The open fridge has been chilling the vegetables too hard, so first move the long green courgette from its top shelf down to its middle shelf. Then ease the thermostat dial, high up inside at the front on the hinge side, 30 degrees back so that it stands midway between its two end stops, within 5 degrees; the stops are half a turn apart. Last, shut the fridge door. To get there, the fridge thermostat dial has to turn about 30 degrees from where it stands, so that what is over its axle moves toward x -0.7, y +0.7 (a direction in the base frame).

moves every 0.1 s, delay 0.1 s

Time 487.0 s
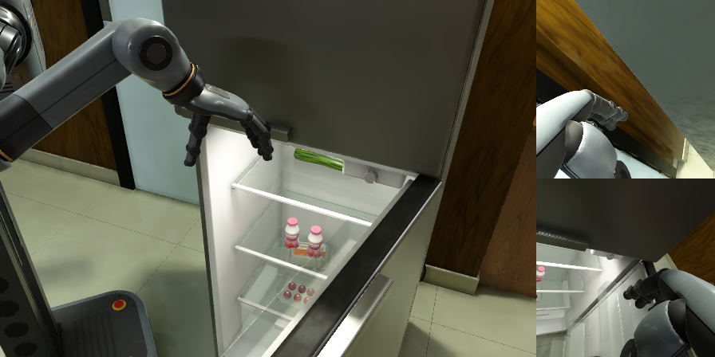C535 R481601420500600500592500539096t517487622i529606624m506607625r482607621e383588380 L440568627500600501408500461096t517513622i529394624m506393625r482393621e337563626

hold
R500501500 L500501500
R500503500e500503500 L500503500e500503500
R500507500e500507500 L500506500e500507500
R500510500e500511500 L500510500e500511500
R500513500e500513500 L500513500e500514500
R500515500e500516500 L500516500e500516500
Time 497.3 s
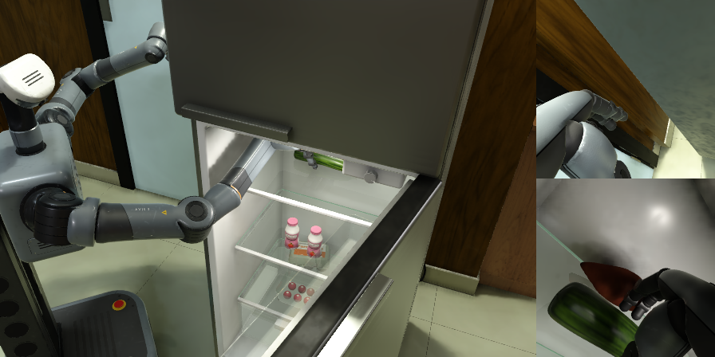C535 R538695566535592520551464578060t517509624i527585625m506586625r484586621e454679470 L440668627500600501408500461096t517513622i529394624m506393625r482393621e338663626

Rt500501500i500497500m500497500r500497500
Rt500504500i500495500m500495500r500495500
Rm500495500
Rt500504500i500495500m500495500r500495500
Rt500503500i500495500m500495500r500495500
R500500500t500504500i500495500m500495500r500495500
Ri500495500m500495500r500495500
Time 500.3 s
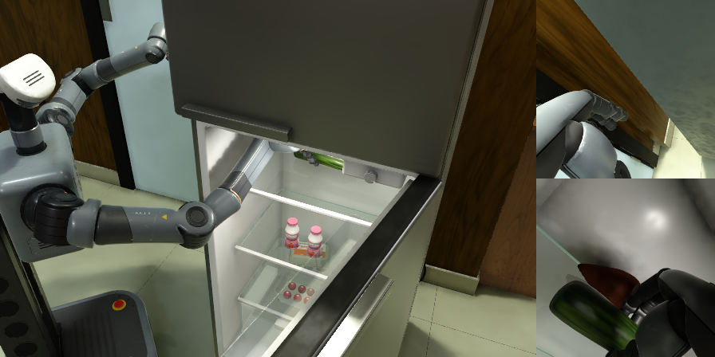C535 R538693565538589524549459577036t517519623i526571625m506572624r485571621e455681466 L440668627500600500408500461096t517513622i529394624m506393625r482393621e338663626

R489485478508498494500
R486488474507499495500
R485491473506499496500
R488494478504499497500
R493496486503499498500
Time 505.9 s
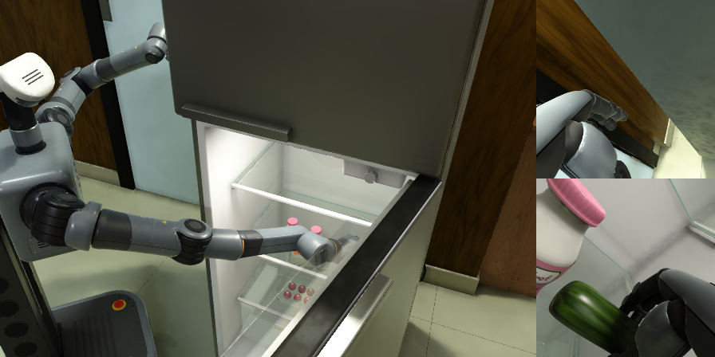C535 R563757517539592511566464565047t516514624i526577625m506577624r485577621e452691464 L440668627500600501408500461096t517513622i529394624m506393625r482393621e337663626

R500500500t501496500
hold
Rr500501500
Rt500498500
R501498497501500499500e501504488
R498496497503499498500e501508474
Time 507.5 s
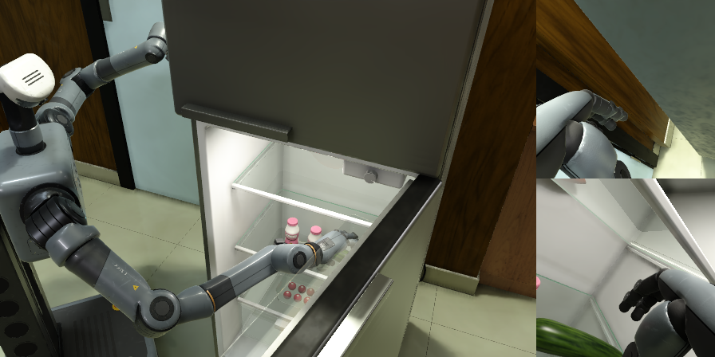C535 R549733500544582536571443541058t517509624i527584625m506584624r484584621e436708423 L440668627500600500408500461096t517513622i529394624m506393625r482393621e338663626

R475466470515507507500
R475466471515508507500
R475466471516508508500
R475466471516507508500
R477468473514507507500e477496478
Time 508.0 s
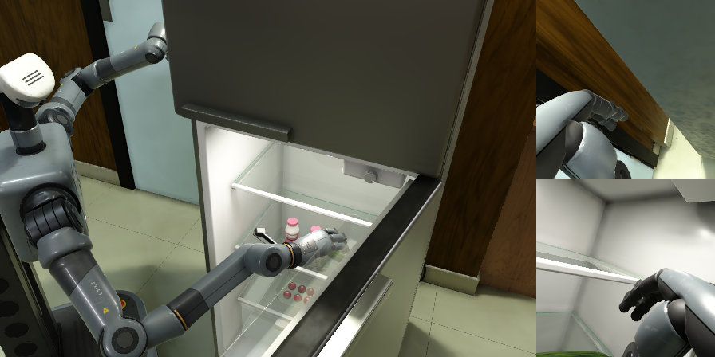C535 R535713484541575552583445513058t517509624i527584625m506584624r484584621e422710407 L440668627500600500408500461096t517513622i529394624m506393625r482393621e337663626

R480473476512506506500
R484480482510505505500
R489487488506503503500
R495493494503501502500
hold
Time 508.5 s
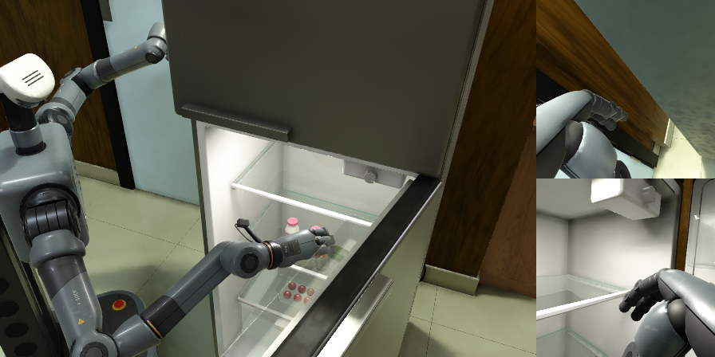C535 R525700472541567562588452494058t517509624i527584625m506584624r484584621e412709399 L440668627500600500408500461096t517513622i529394624m506393625r482393621e338663626

R500500500
hold
hold
R500499500 L500498500
R500494500e499495501 L500494500e499493500
R500488500e499489501 L500488500e499486500
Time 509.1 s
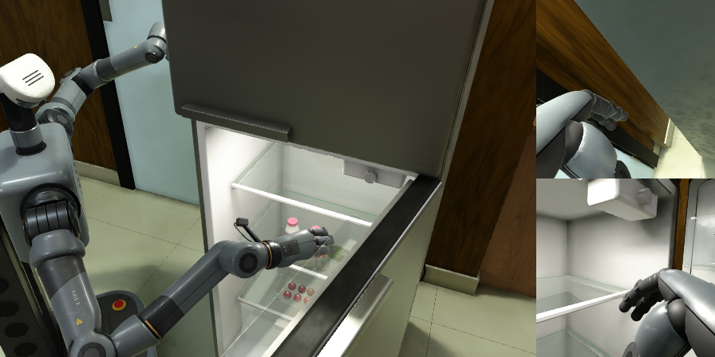C535 R525699472540566563588453493058t517509624i527584625m506584624r484584621e412709398 L440668627500600501408500461096t517513622i529394624m506393625r482393621e338663626

R500482500e499483500 L499482500e499481500
R500478500e500480500 L499478500e500480500
R500474500e501477499 L500474500e502477500
R500475500e501477499 L500475500e502478500
R500478500e500478499 L500478500e501479500
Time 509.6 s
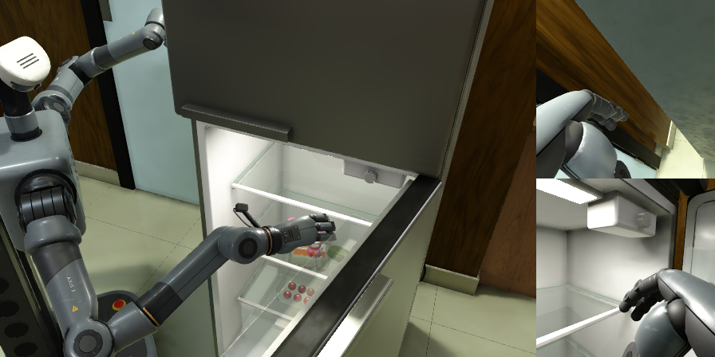C535 R525687472540566563588453493058t517509624i527584625m506584624r484584621e412699398 L440656627500600501408500461096t517513622i529394624m506393625r482393621e338653626

R500480500e499480500 L500480500e500479500
R500480500e499480500 L500480500e500479500
R500479500e499479500 L500479500e500479500
R500477500e500478499 L500477500e501478500
R500479500e499480500 L500479500e500479500
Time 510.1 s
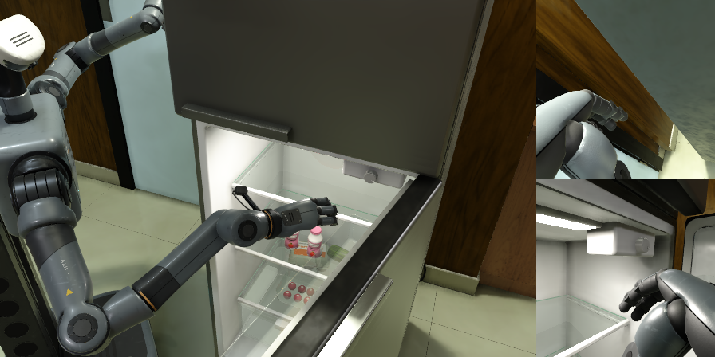C535 R525675472540566563588453493058t517509624i527584625m506584624r484584621e412687398 L440644627500600501408500461096t517513622i529394624m506393625r482393621e338641626

R500479500e499480500 L500479500e500479500
R500480500e499479500 L500480500e500479500
R500479500e499479499 L500479500e499479500
R499480500e499480500 L500480500e499480500
R500479500e499479500 L500479500e500479500
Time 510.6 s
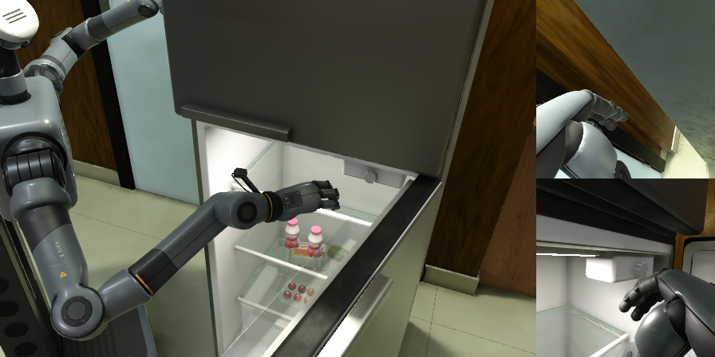C535 R525663472540566563588453493058t517509624i527584625m506584624r484584621e412675398 L440633627500600501408500461096t517513622i529394624m506393625r482393621e338629626

R500479500e499479500 L500479500e499478500
R500482500e499480500 L499482500e498479500
R500487500e498484501 L499487500e497483500
R500493500e498492501 L500493500e499490500
Re499498500
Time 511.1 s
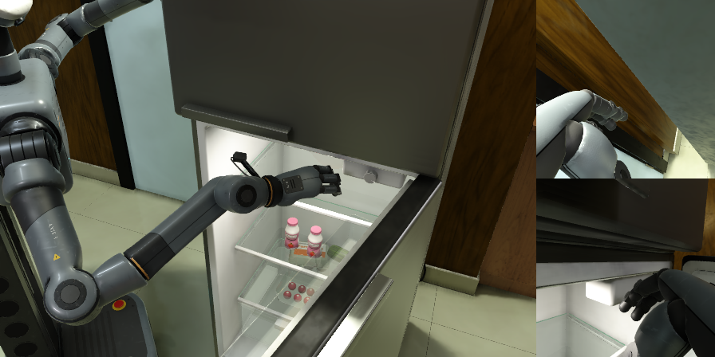C535 R525654472540566563588453493058t517509624i527584625m506584624r484584621e412665398 L440623627500600501408500461096t517513622i529394623m506393625r482393621e337618626

hold
hold
hold
hold
R501499499502501501500r500496500
R504499497504502502500t500506500i500497500m500499500
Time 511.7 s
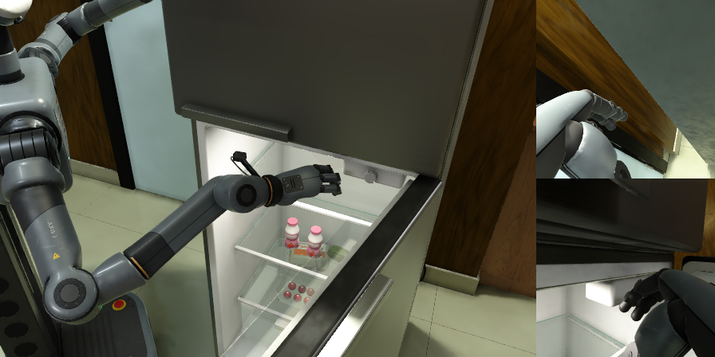C535 R525654472540566563588453493058t517509624i527584625m506584624r484584621e411664399 L440623627500600501408500461096t517513622i529394623m506393625r482393621e337618626

R507498495507502504500t500502500i500498500m500498500r500498500
R510497494510503506500t500503500m500499500r500499500
R512496492512505507500t501510499i500494499m500496499
R514497491514505508500t500502500i500499500m500499500
R514497491515505509500t500508499i500495499m500497500
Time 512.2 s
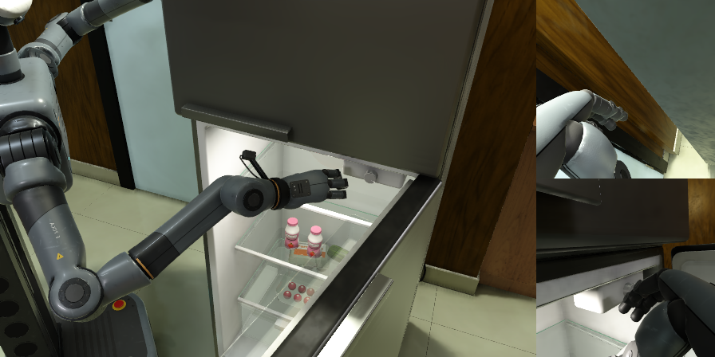C535 R529653469538560571591463482051t517514624i527581625m506582624r484581621e413666401 L440623627500600501408500461096t517513622i529394623m506393625r482393621e337618626

R514496491514505509500t499496500i500501500m500499500
R514496491514505509500i500501500m500499500
R514497491514506508500e508502507
R514497491514506508500e508501507
R514497491515505509500e508502509
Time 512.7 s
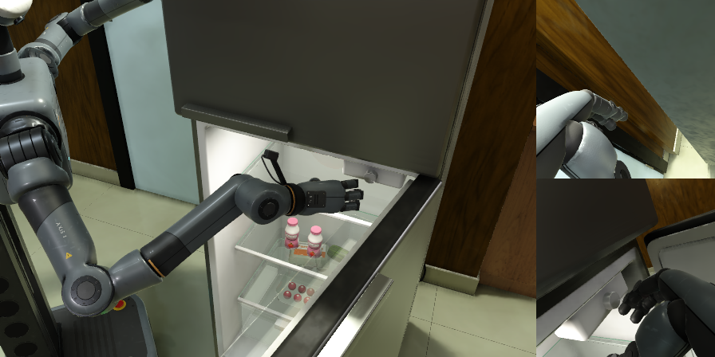C535 R537651465537545582593486466048t516515623i527579625m506580624r484581621e417667405 L440623627500600501408500461096t517513622i529394623m506393625r482393621e337618626

R514496491515505509500
R514497491514505509500
R513497492513505507500
R510498494511504506500
R507499495508503505500
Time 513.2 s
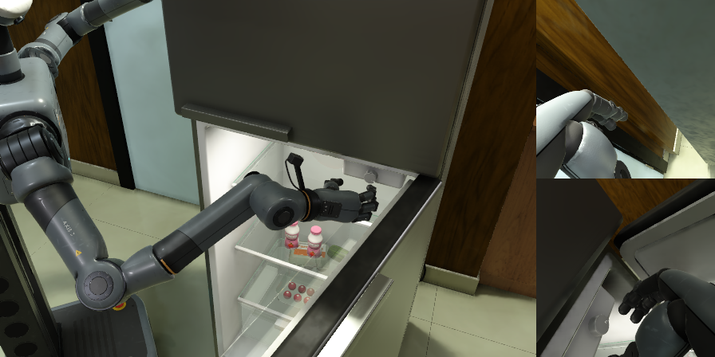C535 R545648461539527588589512457049t516514623i527580625m506580624r484581621e422668410 L440623627500600501408500461096t517513622i529394623m506393625r482393621e337618626

R505498497504502503500
R502499498502501501500
hold
hold
hold
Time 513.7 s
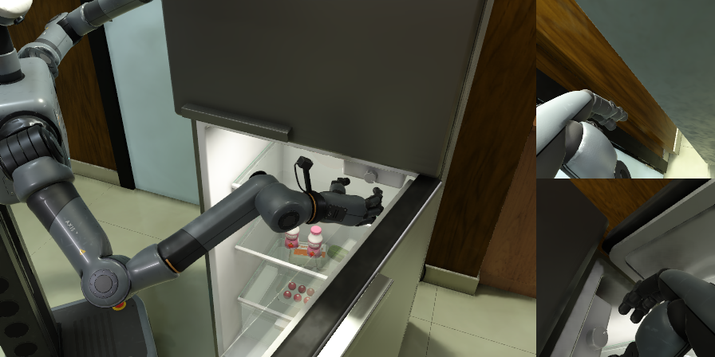C535 R547648459540522589587521456049t516514623i527580625m506580624r484581621e424668412 L440623627500600501408500461096t517513622i529394624m506393625r482393621e337618626

R501500503500500501500
R504499506501500502500
R507499510503500503500
R509499513504500504500
R510499515505499504500
R510498514505499504500
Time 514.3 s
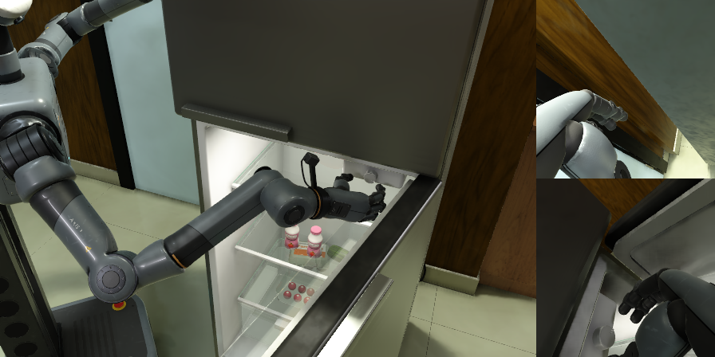C535 R550648463539520590586526457049t516514623i527580625m506580624r484581621e427668415 L440623627500600501408500461096t517513622i529394623m506393625r482393621e337618626

R507498510503500503500
R504499507502500502500
R502500503
R501500501
hold
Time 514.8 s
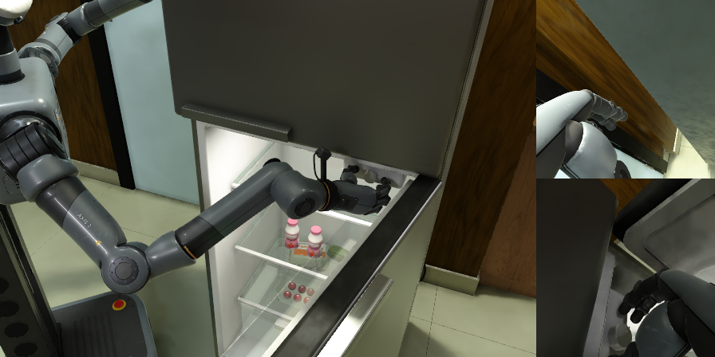C535 R553647468537517591585533459049t516514623i527580625m506580624r484581621e431666419 L440623627500600501408500461096t517513622i529394624m506393625r482393621e337618626

hold
Rt501503500i500497500m500498500r500497500
Rt501505500i500495500m500496500r500495500
Rm500496500r500495500
Rt500504500i500495500m500496500r500495500
Rt500504500i500495500m500496500r500495500
Ri500495500m500496500r500495500
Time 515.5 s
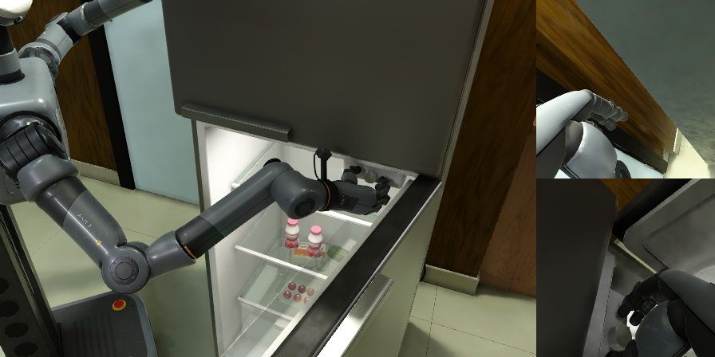C535 R553647468537517591585533459040t517519623i526575625m506576624r485575621e431666419 L440623627500600501408500461096t517513622i529394623m506393625r482393621e337618626

Rt500503500i500495500m500496500r500494500
Rt500503500i500495500m500496500r500495500
Rt500503500i500495500m500496500r500494500
Rt500503500i500495500m500496500r500494500
Rt500504500i500495500m500496500r500494500
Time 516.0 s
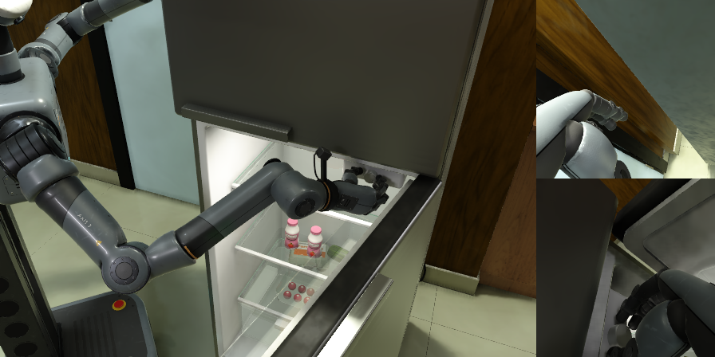C535 R553647468537517591585533459028t517523623i525567625m506569624r486567621e431666419 L440623627500600501408500461096t517513622i529394623m506393625r482393621e337618626

Ri500500499m500501500r501494500
Rt500504500i500501500r501494500
Rt500504500r501494500
Rt500504500i500501500r501494500
Rt500504500r501494500
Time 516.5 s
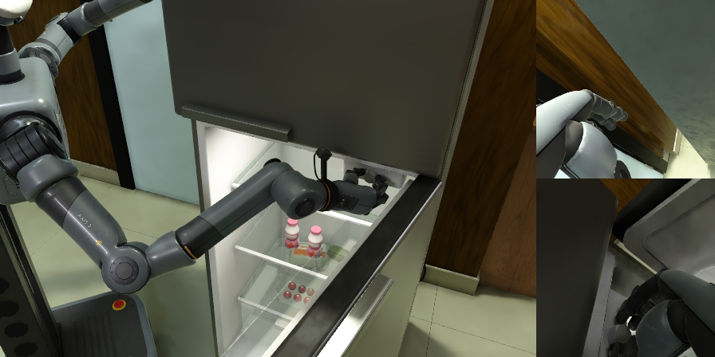C535 R553647468537517591585533459023t517528623i525566625m506569624r486558621e431666419 L440623627500600501408500461096t517513622i529394623m506393625r482393621e337618626

Rt500504500
Rt500504500
Rt500505499i500497500m500499500r499510499
hold
Rt500505498i500496499m500497499r499508500
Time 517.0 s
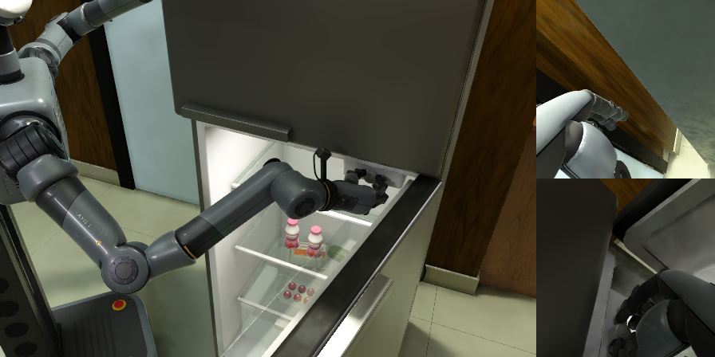C535 R553647468537517591585533459019t517532624i525566624m506570624r487553621e431666419 L440623627500600501408500461096t517513622i529394623m506393625r482393621e337618626

Rt500505498i500496499m500496499
hold
R500500500m500498500
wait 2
R500500501499500498500
R500500501497500495500
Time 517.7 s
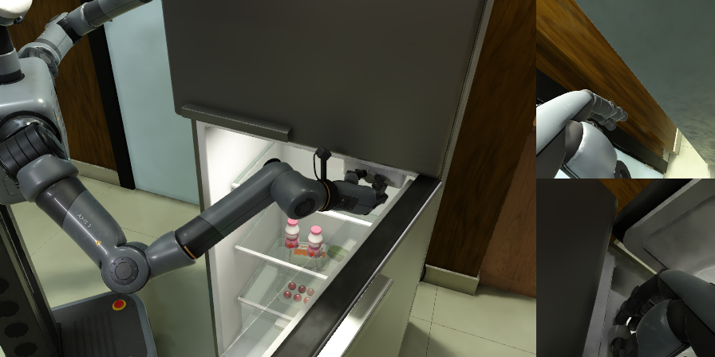C535 R553647468537517591585532459016t517533623i525564624m506568624r486562621e431666419 L440623627500600501408500461096t517513622i529394623m506393625r482393621e337618626

R499500501495500491500
R499500501495500488500 L500500500
R500501501495500488500
R500501501494500488500
R499501501494500487500t500503500
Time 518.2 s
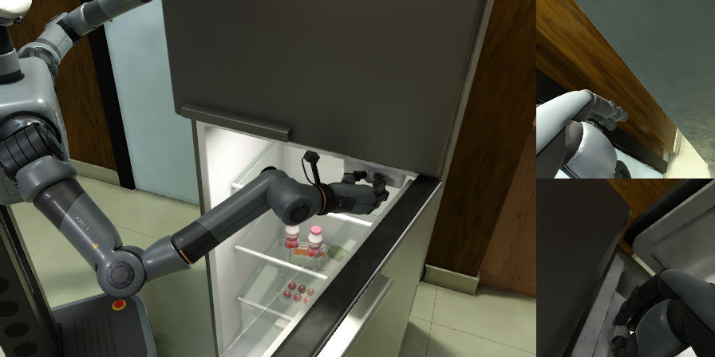C535 R553647468541518590590512457014t517535622i525563624m506567624r486562621e429669419 L440623627500600501408500461096t517513622i529394624m506393625r482393621e337618626

R500501502494500487500
R500502502494500487500
R500502502494500488500t500502500m500499500r500499500
R501502502495500491500t500503499i500498500
R501502501497500493500t499502500i500499500
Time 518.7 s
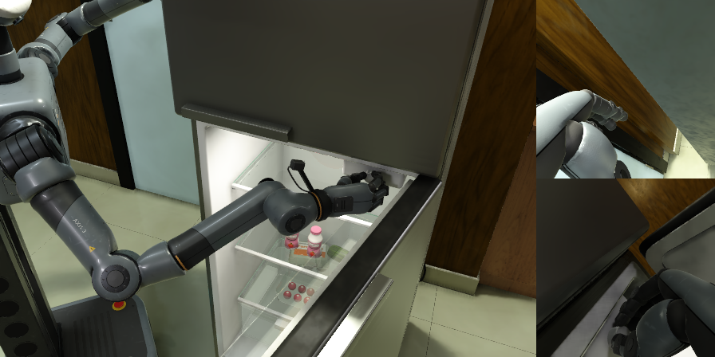C535 R552647468545518588589486457011t518537622i525562624m506567624r486561621e426671419 L439623627500600501408500461096t517513622i529394623m506393625r482393621e337618626

R501502501498500496500t499503499i500498500m500499500
Rt499504499
Rt500505498i500498499m500498499 L501500500
Rt500506498i500497499
hold
Rt499500499i500502500m500500499r500503500
R502502501t499489501i501509501m500505500r499510500
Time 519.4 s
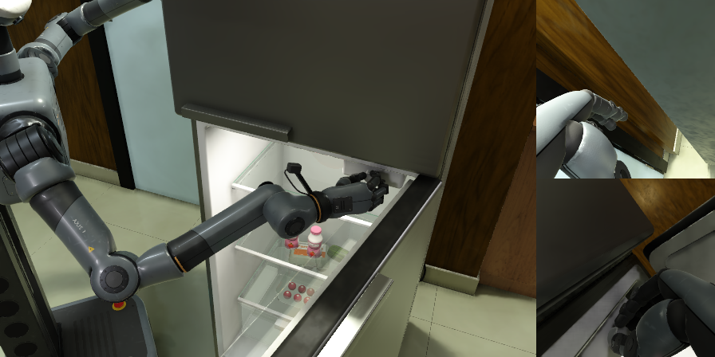C535 R552647468545517587589480458009t518538622i525560624m506567624r486561621e425671418 L439623627500600501408500461096t517513622i529394623m506393625r482393621e337618626

Rt499482501i501514501m500508500r499512500
Rt499481502i501514501m500507501r499510500
Rt499486501i501507501r499506500
R500499500t499495500 L499500500
Rt500499500
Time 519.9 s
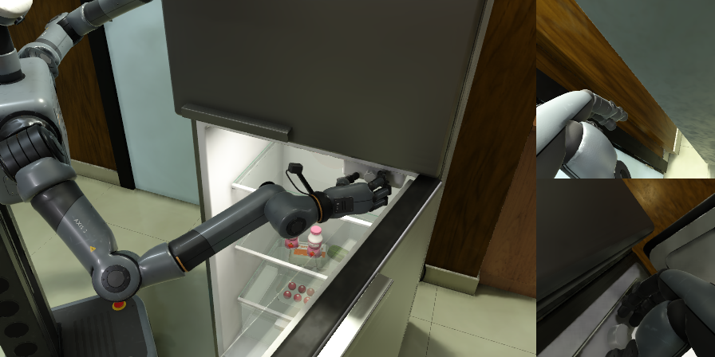C535 R553648469545518587589480458041t517518624i526575625m506575625r485574621e425671418 L440623627500600501408500461096t517513622i529394623m506393625r482393621e337618626

Rt500501500r500501500
Ri500500499
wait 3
R500500500502500503500t500498500i500502500m500502500r500502500
R501500501504500507500
R502499501505500511500m500502500
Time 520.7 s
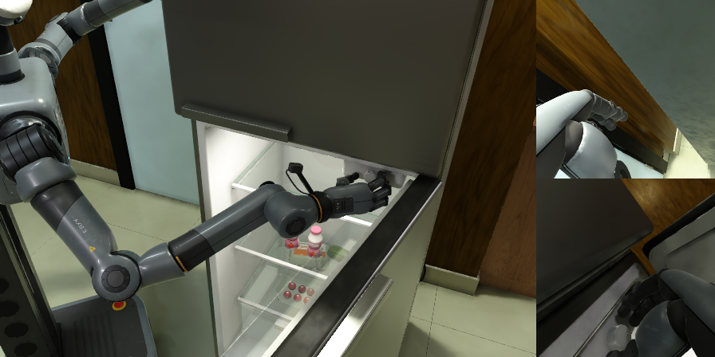C535 R553648469545518587589482458041t517518624i526575624m506575625r485576621e425672419 L440623627500600501408500461096t517513622i529394623m506393625r482393621e337618626

R502500501506500514500 L500500500
R502500501507500516500
R503500502508500516500e508492500
R503500501507500516500
R502500501507500515500
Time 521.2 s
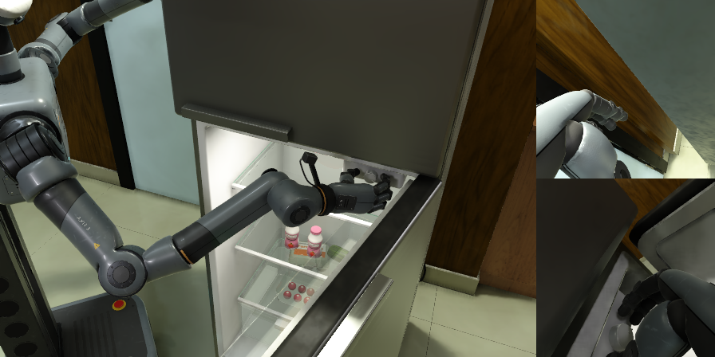C535 R554648470541518590590511457044t517516624i526577624m506577625r485577621e429669420 L440623627500600501408500461096t517513622i529394623m506393625r482393621e337618626

R501500501506500512500
R501500501504500509500
hold
hold
Ri500501501
